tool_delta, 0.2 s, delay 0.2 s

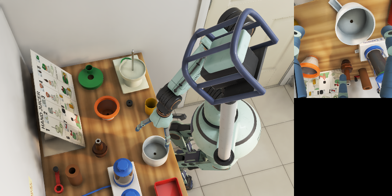R 94 1389 661, -13 99 -5, -46 -11 -88, 142, tips 0 -82 147, 71 41 147, -71 41 147. Base. Camera 1570, 3 86 51, 100 -4 0

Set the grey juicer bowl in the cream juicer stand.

R528521550514507554500t500500500i500500500m500500500
